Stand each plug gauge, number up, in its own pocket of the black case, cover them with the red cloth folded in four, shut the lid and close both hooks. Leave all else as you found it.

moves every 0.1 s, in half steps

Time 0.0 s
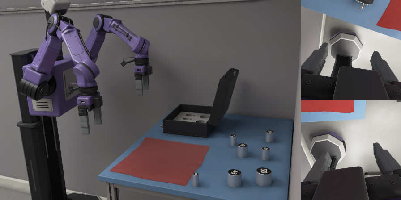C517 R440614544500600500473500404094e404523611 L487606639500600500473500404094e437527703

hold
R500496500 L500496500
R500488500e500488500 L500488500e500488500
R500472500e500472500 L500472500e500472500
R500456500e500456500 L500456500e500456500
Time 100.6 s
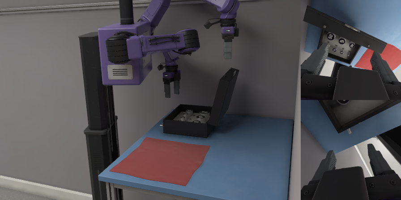C517 R520624682500600500439500421070e536543603 L581566625500600500487500401094e522486680

B463497581
B464497577
B466498572
B470498563
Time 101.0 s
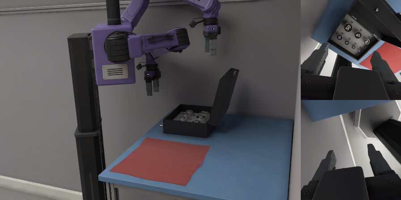C517 R495624695500600500458500409070e527543621 L566565653500600500509500400094e498486694

B476498553
B482499540
R504500499 L505502497 B488499525
hold
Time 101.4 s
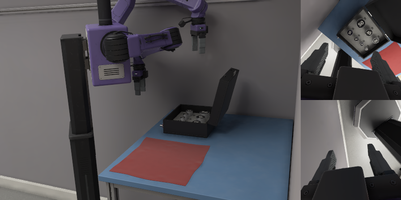C517 R481624699500600500469500405070e521543630 L556565666500600500520500402094e483486699

R507500497 L505502495 B498499496
B499500482
B497500469
L499498496 B496500458
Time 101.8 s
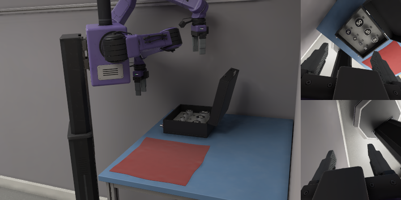C517 R482624698500600500467500406070e520543627 L556566663500600500518500402094e484486696

L497498495 B495500446
R498500498 B494500436
L501500496 B493500428
B493500422
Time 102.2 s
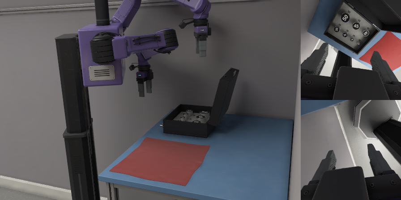C517 R489624688500600500451500413070e514543613 L556566640500600500500500400094e491486687

R500500498500502500500 B492500418
B492500415
B492500415
L498498500 B492500416
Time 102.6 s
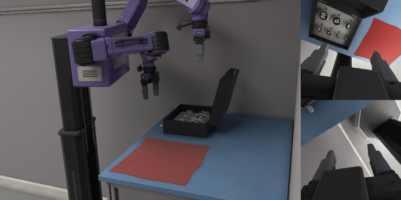C517 R496624674500600500431500427070e503543595 L550566612500600500477500403094e497486673

B492500421
B493500427
B494500436
B494500446
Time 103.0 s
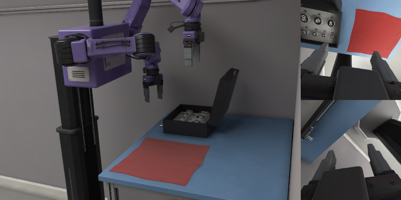C517 R499624661500600500418500443070e490543582 L539565589500600500458500409094e500486659

B495500457
R500500502 B497500469
L501500504 B498500482
R502500502500498500500
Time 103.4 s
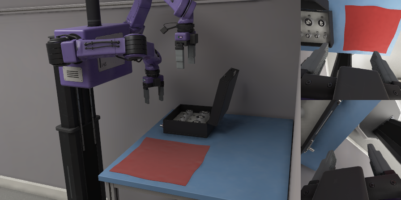C517 R499624655500600500413500451070e483543577 L532565579500600500450500414094e500486653

hold
R499500504
hold
hold
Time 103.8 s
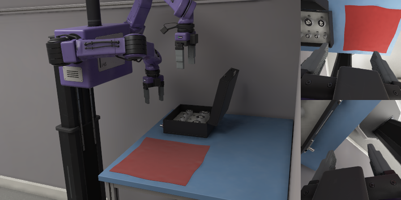C517 R499624655500600500413500450070e483543577 L533565579500600500450500414094e500486653

hold
L500500500
R500500500
hold
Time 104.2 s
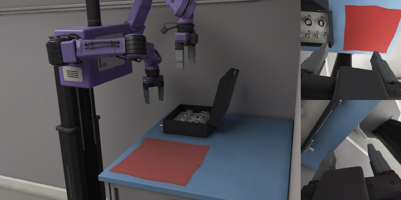C517 R499624655500600500413500450070e483543577 L533566579500600500450500414094e500486653

hold
hold
R503484496
R506470487500504500497
R518460460500522500500
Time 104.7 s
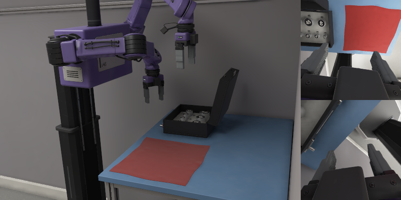C517 R499622655500600500413500450069e483542576 L533566580500600500450500414094e500486653

R531462430500544500497
R538480398500564500500
R537502376500578500500
R529518363500584502500
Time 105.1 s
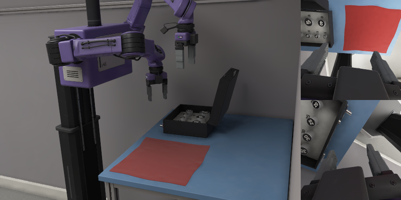C517 R504618642501600500403501475066e481540564 L533566580500600500450500414094e500486653

R521524358500586502495
R512520354500586502500
R506512353498586500500
R500506350498586500500
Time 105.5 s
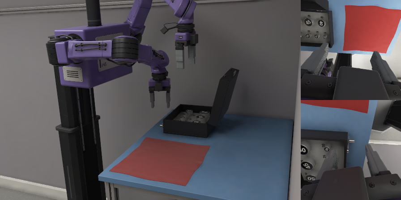C517 R506621620500600501402500521061e475542546 L533566579500600500450500414094e500486653

R498500350498586500496
R498498350500586502500
R500494350500586502500
R506494351500586502500
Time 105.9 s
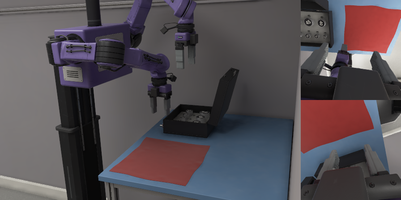C517 R506621601500600501418500557057e463542529 L533566579500600500450500414094e500486653

R512494352498586500496
R522494354498586500500
R527496362498582500500
R523498398498560502500e456490469
